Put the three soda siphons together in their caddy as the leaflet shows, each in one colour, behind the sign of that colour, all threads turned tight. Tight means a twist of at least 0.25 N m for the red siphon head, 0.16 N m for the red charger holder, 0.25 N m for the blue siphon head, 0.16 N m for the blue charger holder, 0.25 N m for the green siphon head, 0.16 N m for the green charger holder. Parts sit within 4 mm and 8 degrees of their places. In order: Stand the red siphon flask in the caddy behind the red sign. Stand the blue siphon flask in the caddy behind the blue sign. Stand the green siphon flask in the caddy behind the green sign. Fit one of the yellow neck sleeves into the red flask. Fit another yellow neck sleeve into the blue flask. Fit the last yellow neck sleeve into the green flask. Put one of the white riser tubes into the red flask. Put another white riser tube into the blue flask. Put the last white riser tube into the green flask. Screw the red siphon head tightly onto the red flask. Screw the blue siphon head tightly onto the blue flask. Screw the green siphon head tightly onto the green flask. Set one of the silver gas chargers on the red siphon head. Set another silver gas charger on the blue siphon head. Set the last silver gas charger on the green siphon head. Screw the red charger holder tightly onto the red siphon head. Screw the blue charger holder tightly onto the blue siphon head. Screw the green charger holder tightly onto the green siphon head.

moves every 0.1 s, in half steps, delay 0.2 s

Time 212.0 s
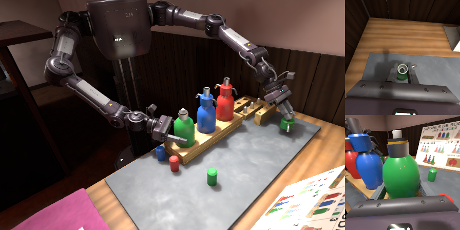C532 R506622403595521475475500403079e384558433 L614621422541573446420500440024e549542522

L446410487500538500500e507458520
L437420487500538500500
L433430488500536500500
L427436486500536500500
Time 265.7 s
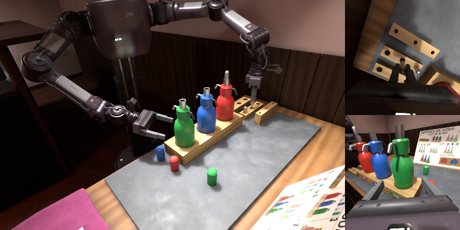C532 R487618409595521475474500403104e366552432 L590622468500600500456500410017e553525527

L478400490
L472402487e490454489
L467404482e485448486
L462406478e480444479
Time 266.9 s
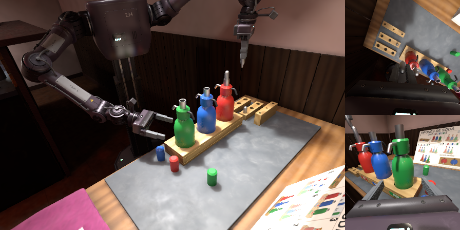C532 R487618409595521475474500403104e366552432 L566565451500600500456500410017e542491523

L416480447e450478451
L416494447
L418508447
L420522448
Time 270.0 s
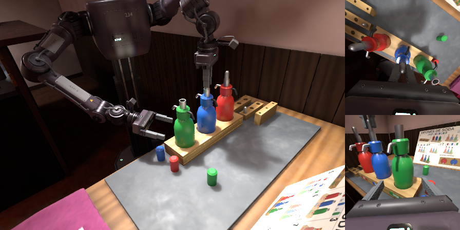C532 R487618409595521475474500403104e366552432 L527582424500600500456500410017e527495498

L500500502500500500525
hold
hold
hold
hold
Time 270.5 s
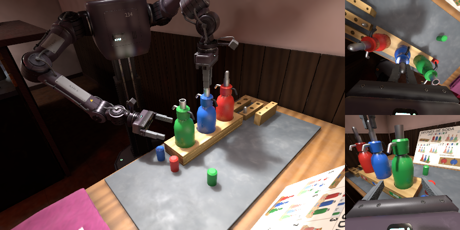C532 R487618409595521475474500403104e366552432 L527582424500600500456500410017e527495498

L499500504
hold
hold
L499484504
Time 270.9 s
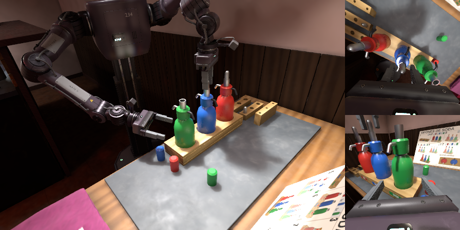C532 R487618409595521475474500403104e366552432 L527582424500600500456500410042e527495498

L499462504e484482498
L503442503e478472499
L513432507
L532438514
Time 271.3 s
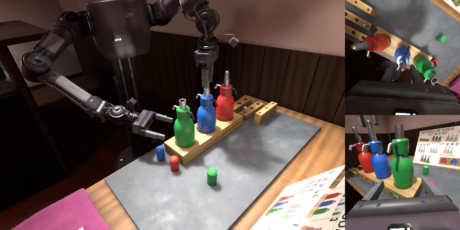C532 R487618409595521475474500403104e366552432 L527578424500600500456500410042e526493499

L557458520
L577482529
L588506538
L590524545
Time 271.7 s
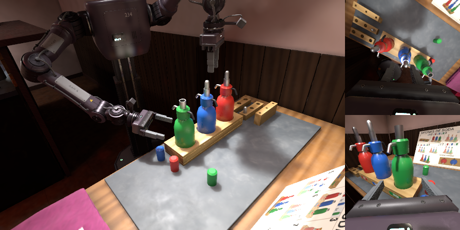C532 R486618409595521475474500403104e366552432 L534566426500600500456500410042e525488502

L583538547
L575550547
L569560548
L560568550
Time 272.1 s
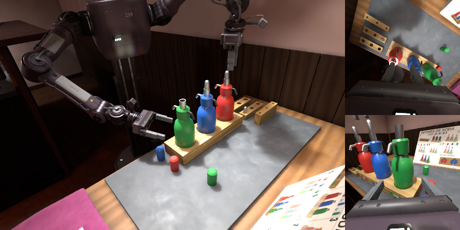C532 R487618409595521475474500403104e366552432 L553570435500600500456500410042e532490508

L554572548e539550524
L548576547e539558524
L541580545e534560521
L533584543e528558519
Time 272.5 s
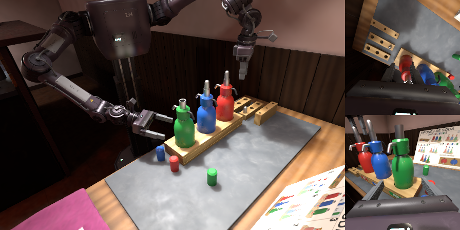C532 R487618409595521475474500403104e366552432 L568585445500600500456500410042e541498515

L529588540e523562514
L523588534e518566509
L516590529e512562503
L507580520e505548497
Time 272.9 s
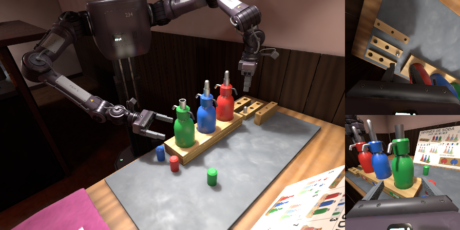C532 R487618409595521475474500403104e366552432 L576605454500600500456500410042e549511521

L502560511e502544492
L497534503
L497514503
hold
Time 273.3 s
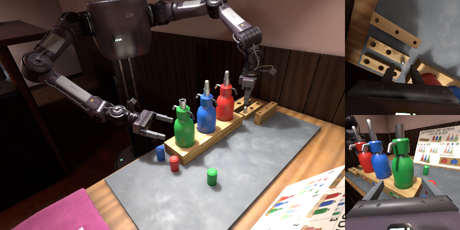C532 R487618409595521475474500403104e366552432 L579623459500600500456500410042e551523522

hold
hold
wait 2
L494496499
hold
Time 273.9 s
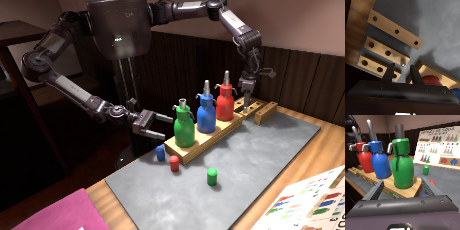C532 R487618409595521475474500403104e366552432 L579625459500600500456500410042e551524522

L496496501
hold
hold
L497518503
L497538503
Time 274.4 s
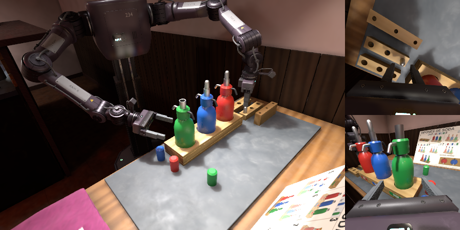C532 R487618409595521475474500403104e366552432 L579625459500600500456500410042e551524521

L498544501
L498538501
L498522501
hold
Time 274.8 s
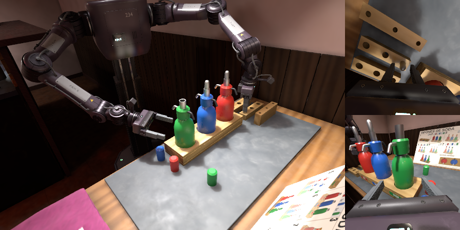C532 R487618409595521475474500403104e366552432 L579633459500600500456500410042e550528520

hold
L498496501498500500470
hold
hold
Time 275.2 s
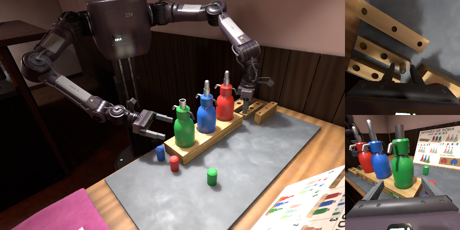C532 R487618409595521475474500403104e366552432 L579635459500600500456500410042e550529519

hold
hold
hold
L495494503
